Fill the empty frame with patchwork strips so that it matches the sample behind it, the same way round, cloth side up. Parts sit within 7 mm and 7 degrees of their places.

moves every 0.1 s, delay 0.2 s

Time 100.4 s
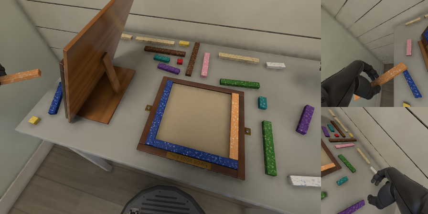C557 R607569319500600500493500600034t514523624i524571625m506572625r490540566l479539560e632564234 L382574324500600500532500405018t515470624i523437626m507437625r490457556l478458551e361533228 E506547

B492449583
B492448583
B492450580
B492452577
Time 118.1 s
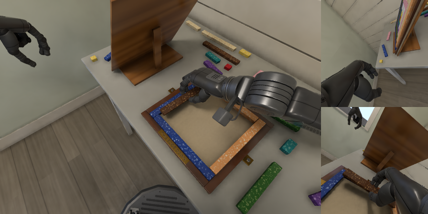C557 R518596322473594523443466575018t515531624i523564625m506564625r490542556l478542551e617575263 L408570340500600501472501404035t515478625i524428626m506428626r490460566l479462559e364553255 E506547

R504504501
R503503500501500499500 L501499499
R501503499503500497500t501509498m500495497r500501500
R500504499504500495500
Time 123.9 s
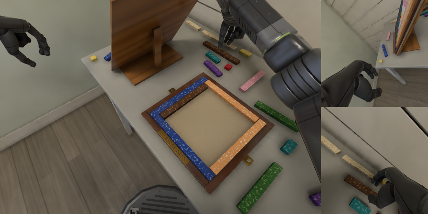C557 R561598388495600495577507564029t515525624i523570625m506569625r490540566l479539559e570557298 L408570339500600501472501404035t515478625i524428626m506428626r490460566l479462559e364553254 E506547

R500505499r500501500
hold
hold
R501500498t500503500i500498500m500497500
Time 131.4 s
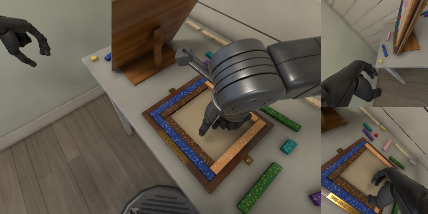C557 R533587292479596480568529567033t515523624i524571626m506571625r490540566l479539559e607528278 L408570340500600500472501404035t515478625i524428626m506428626r490460566l479462559e364553255 E506547

R559487508506490495500
R559488508506490495500e539511440
R559488508506490496500e532513437
R559487508506490496500
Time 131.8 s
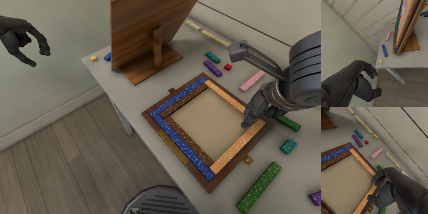C557 R557582296488598485560519578033t515523624i524571626m506571625r490540566l479539559e625532255 L408570340500600501472501404035t515478625i524428626m506428626r490460566l479462559e364553255 E506547

R559487508506490496500
R559488507506490496500
R558488507506490496500
R551489507506491497500 L500499499
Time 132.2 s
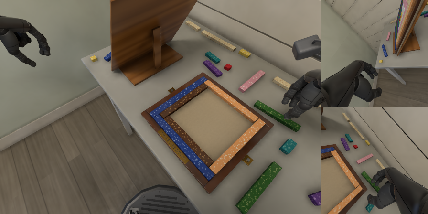C557 R582577300495599491549510587033t515523624i524571626m506571625r490540566l479539559e634540231 L408570340500600501472501404035t515478625i524428626m506428626r490460566l479462559e364553255 E506547

R542491506505492497500
R530494504504494498500
R520495502
R510497501501499499500
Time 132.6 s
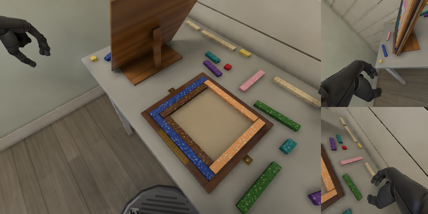C557 R601573303499600498538502593033t515523624i524571626m506571625r490540566l479539559e635545217 L408570340500600501472501404035t515478625i524428626m506428626r490460566l479462559e364553255 E506547

hold
hold
hold
hold
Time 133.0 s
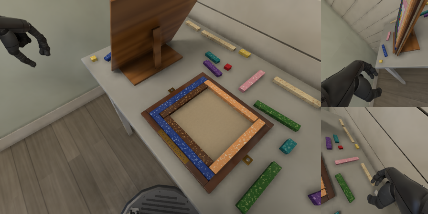C557 R605572304500600500536500593033t515523624i524571626m506571625r490540566l479539559e635546215 L408570340500600501472501404035t515478625i524428626m506428626r490460566l479462559e364553255 E506547

hold
R500500500
R499500501
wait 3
B502502498
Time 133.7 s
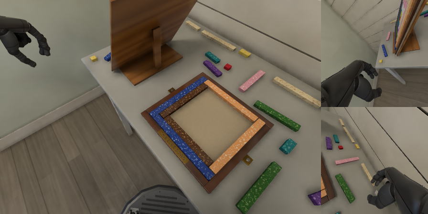C557 R605573304500600500536500593033t515523624i524571626m506571625r490540566l479539559e635545216 L408570340500600501472501404035t515478625i524428626m506428626r490460566l479462559e364553255 E506547

B507508489
B515517476
B524526461
B532534450
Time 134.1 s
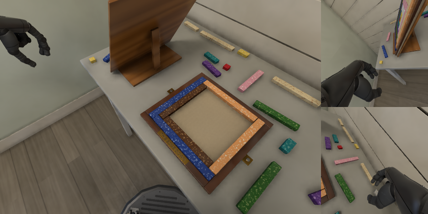C557 R604573305500600500536500593033t515523624i524571626m506571625r490540566l479539559e634546217 L407569340500600501472501404035t515478625i524428626m506428626r490460566l479462559e362553256 E506547

B538541439
B543545433
B546548428
B548549426
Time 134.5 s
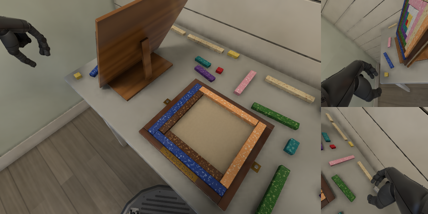C557 R605573305500600500536500593033t515523624i524571626m506571625r490540566l479539559e635545216 L408570340500600501472501404035t515478625i524428626m506428626r490460566l479462559e364553255 E506547

B547549426
B544545432
B539541439
B532535448
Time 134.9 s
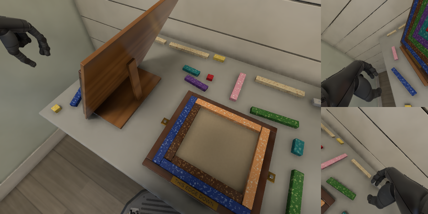C557 R605572304500600500536500593033t515523624i524571626m506571625r490540566l479539559e635545215 L408570340500600500472500404035t515478625i524428626m506428626r490460566l479462559e364553255 E506547

B525527459
B517519472
B508509487
hold
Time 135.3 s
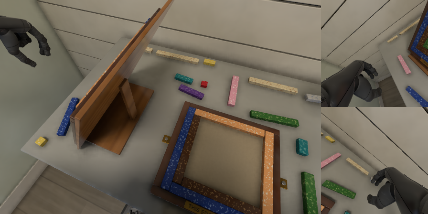C557 R605573304500600499536500593033t515523624i524571626m506571625r490540566l479539559e636546214 L408570339500600500472500404035t515478625i524428626m506428626r490460566l479462559e364553254 E506547

hold
hold
hold
hold
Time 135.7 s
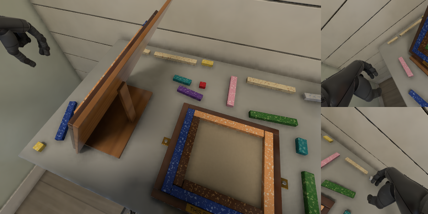C557 R605573304500600500536500593033t515523624i524571626m506571625r490540566l479539559e634546216 L407569340500600501472501404035t515478625i524428626m506428626r490460566l479462559e363553255 E506547

hold
hold
hold
R493502507
R484504518
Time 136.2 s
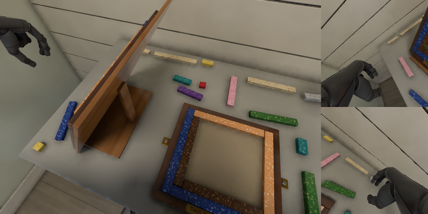C557 R605573304500600500536500593033t515523624i524571626m506571625r490540566l479539559e635545216 L408570340500600501472501404035t515478625i524428626m506428626r490460566l479462559e364553255 E506547

R472508531500499500500
R463510540
R457511545
R455510545
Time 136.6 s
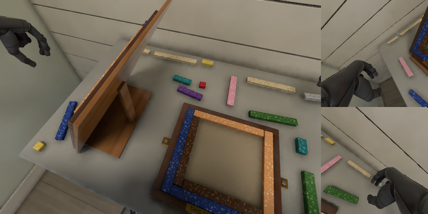C557 R597575313500600499536501593033t515523624i524571626m506571625r490540566l479539559e634542231 L408570340500600501472501404035t515478625i524428626m506428626r490460566l479462559e364553255 E506547

R453510544501499500500e478490562
R453510542e474491558
R453509540501499500500e469492555
R452509539
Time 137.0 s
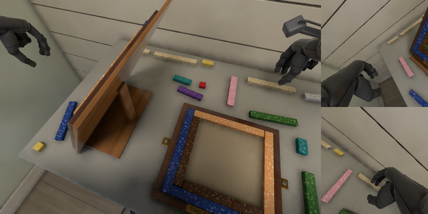C557 R578580332500600499535501594033t515523624i524571626m506571625r490540566l479539559e625538256 L408570340500600500472500404035t515478625i524428626m506428626r490460566l479462559e364553255 E506547

R451508539
R450508537
R449507536501499500500
R449507535e453502538
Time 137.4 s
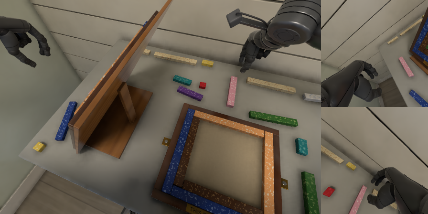C557 R558584348500600499534501594033t515523624i524571626m506571625r490540566l479539559e609537278 L408570340500600501472501404035t515478625i524428626m506428626r490460566l479462559e364553255 E506547

R449506535e449500534
R449506535e445502531
R448506534501499501500e443505527
R450507532e442507522
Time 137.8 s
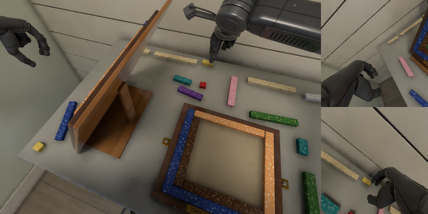C557 R537587363500600499533501594033t515523624i524571626m506571625r490540566l479539559e588538292 L408570339500600501472501404035t515478625i524428626m506428626r490460566l479462559e364553254 E506547

R457504528
R466503522
R478502516
R488501510
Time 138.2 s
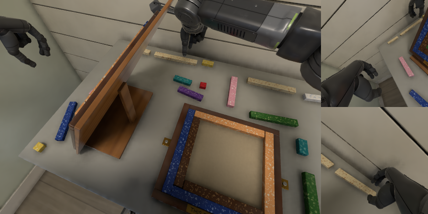C557 R517591376500600499533501595033t515523624i524571626m506571625r490540566l479539559e567541299 L408570339500600500472501404035t515478625i524428626m506428626r490460566l479462559e364553254 E506547

R495499504
hold
hold
hold
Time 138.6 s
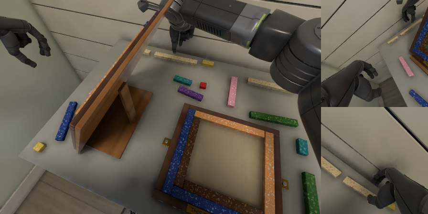C557 R512591380500600499533501595033t515523624i524571626m506571625r490540566l479539559e561542300 L408570339500600500472500404035t515478625i524428626m506428626r490460566l479462559e364553254 E506547

hold
hold
R502499499
R503498499
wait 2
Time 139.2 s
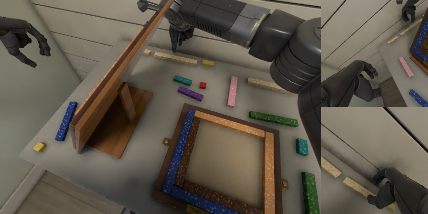C557 R512591380500600500533500595033t515523624i524571626m506571625r490540566l479539559e562542300 L408570339500600500472501404035t515478625i524428626m506428626r490460566l479462559e364553254 E506547

hold
R500506499t500499500i500501500m501501500
R500514499
R500523498500499499500
R500525498m500501500
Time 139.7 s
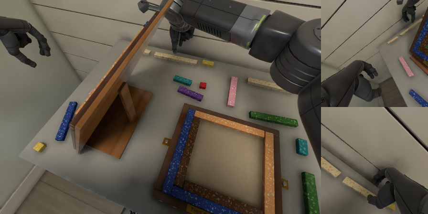C557 R512594380500600500533500595035t515522625i524572626m506572625r490540566l479539559e562543300 L408570339500600501472501404035t515478625i524428626m506428626r490460566l479462559e364553255 E506547

R500521498
R501513499e498505501
R501505499
hold
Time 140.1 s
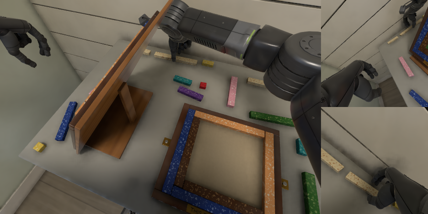C557 R512602380501600500532500595035t515522624i524572626m507572626r490540566l479539559e561547300 L408570339500600500472501404035t515478625i524428626m506428626r490460566l479462559e364553254 E506547

hold
hold
R501500499t500503500i500497500m500497500
R501501500500501501500t500509500i500491500m500491500
Rt500504500i500496500m500496500
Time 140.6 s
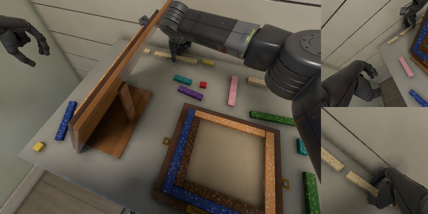C557 R512602379501600500532500595035t515522624i524572626m507572626r490540566l479539559e561547300 L408569339500600501472501404035t515478625i524428626m506428626r490460566l479462559e364553254 E506547

Rt500506499i500497499m500497499r500500499l500500499
Rt501510497i499495498m500495498r500500497l501500497
Rt501512497i499494499
Ri499494499r500500497
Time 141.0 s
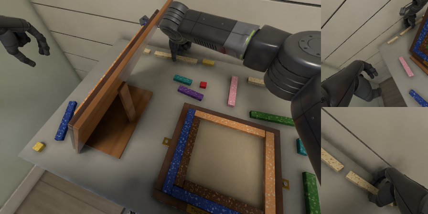C557 R512603380500600500533500595023t515528624i524566625m507567625r490540566l478539559e561547300 L408569339500600500472501404035t515478625i524428626m506428626r490460566l479462559e364553254 E506547

R501497499r500500497l501500498
R501488498m499496499l500500498
R502477497500498500500r500500497l500500498
R509469491499491501500t500509498r500500497l500500498
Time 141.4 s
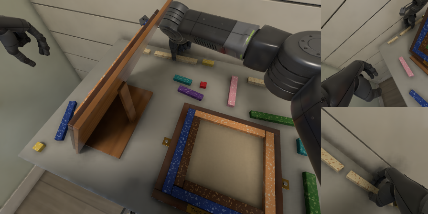C557 R512603380500600500533500595019t515531624i523564625m507565625r490540562l479539556e561546300 L408569339500600500472501404035t515478625i524428626m506428626r490460566l479462559e364553254 E506547

R516467484497481502500
R524477477495473503500i500494499m500495499r500501497l500501498e550489488
R526489473494469502500
R527497470493467502500
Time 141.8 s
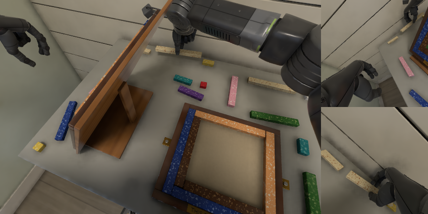C557 R516591375499600497515503599018t515531624i523564625m506565625r490540559l479539553e575541298 L408569339500600500472501404035t515478625i524428626m506428626r490460566l479462559e364553254 E506547

R526499467493466501500
R525498463493466500500t501510497m500496498r499501499l500501499
R523497458493466500500
R521498454493467499500
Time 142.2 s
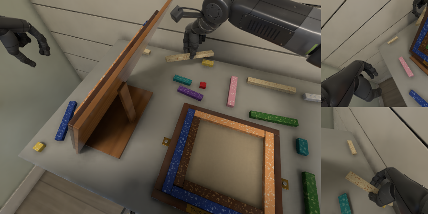C557 R526590363501599488470512595018t515531624i524564625m506564625r490541557l479540552e593544290 L408570339500600500472501404035t515478625i524428626m506428626r490460566l479462559e364553254 E506547

R520498449493466498500i499495498r500501499l500501499e528502481
R519498446494467497500
R518498442494467496500
R517498438494467495500
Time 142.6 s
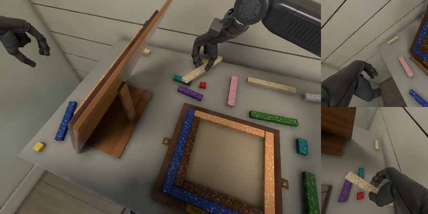C557 R535589344510598482431520570018t515531624i524564625m506564625r490542556l478542551e605545282 L408569339500600500472500404035t515478625i524428626m506428626r490460566l479462559e364553254 E506547

R516498437494467495500
R514498442495471495500e517498482
R512499449496475496500e513497485
R509499462497482497500
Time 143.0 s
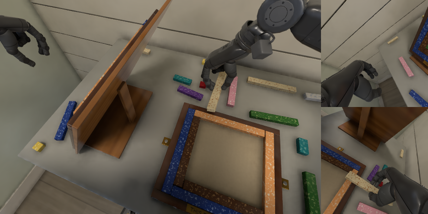C557 R542588320525595484409529531018t515531624i524564625m506564625r490542556l478542551e613545274 L408569339500600501472501404035t515478625i524428626m506428626r490460566l479462559e364553254 E506547

R507500475498488498500
R504499488
R502500495499498499500
hold
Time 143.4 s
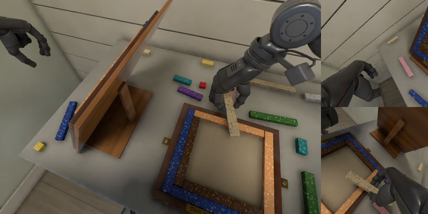C557 R545588307532594488406533508018t515531624i524564625m506564625r490542556l478542551e617545271 L408570340500600500472501404035t515478625i524428626m506428626r490460566l479462559e364553255 E506547

hold
hold
hold
R500499499
hold
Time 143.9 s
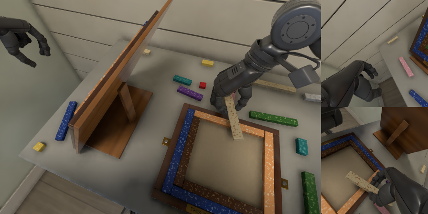C557 R545589306533594488406534508018t515531624i524564625m506564625r490542556l478542551e616545271 L408570340500600500472501404035t515478625i524428626m506428626r490460566l479462559e364553255 E506547

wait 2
B497501495
B488503482
Rt502510498m500495498r500501500 B476506463
B466510447
B461512438
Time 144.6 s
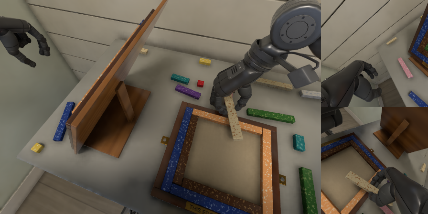C557 R545589305533594487406534507018t515531624i524564625m506564625r490543556l478542551e616545269 L408570339500600500472500404035t515478625i524428626m506428626r490460566l479462559e363552252 E506547

B461512439
B466510448
B476507463
B489503481
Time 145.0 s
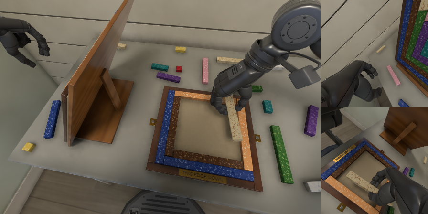C557 R545588307533594488406534508018t516531624i524564625m507564625r490543556l478542551e616545272 L408570340500600501472501404035t515478625i524428626m506428626r490460566l479462559e364553256 E506547

hold
hold
hold
hold
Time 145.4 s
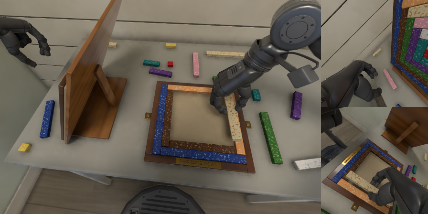C557 R545589306533594488406534508018t516531624i524564625m507564625r490543556l478542551e616545271 L408570340500600500472500404035t515478625i524428626m506428626r490460566l479462559e364553255 E506547

R500498497
hold
hold
hold
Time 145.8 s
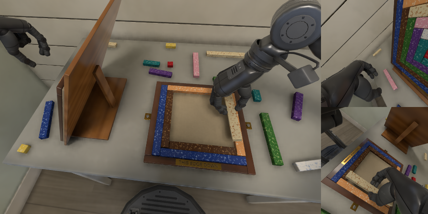C557 R545588306533594488406534508018t516531624i524564625m507564625r490543556l478542551e616545271 L408570340500600501472501404035t515478625i524428626m506428626r490460566l479462559e364553255 E506547

R501504500
R502508499
R502510499
R502508500
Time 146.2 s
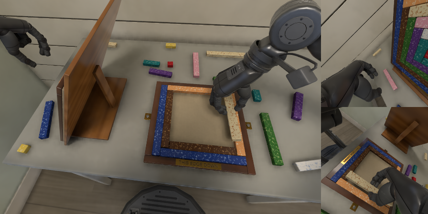C557 R545591306533594488406534508018t516531624i524564625m507564625r490543556l478542551e616546271 L408570340500600500472501404035t515478625i524428626m506428626r490460566l479462559e364553255 E506547

R501504500
hold
hold
R500505499
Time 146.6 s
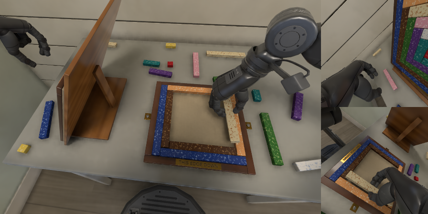C557 R546593307533594488406534508018t516531624i524564625m507564625r490543556l478542551e616547271 L408570340500600500472501404035t515478625i524428626m506428626r490460566l479462559e364553255 E506547

R500512499
R501514499
R501512499
R501508501
R501504502
